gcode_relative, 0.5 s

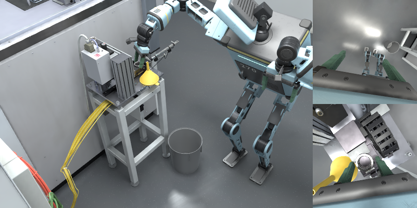R 384 -624 868, 30 -11 -95, -35 -94 -1, 62. L 391 232 1106, 0 0 -100, 0 -100 0, 110. Camera 1387 599 1986, -49 -54 -68, -69 72 -8

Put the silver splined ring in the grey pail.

T1 G91 G1 X0.0 Y0.1 Z2.9 A0.0 B0.0 C0.0 S39.6
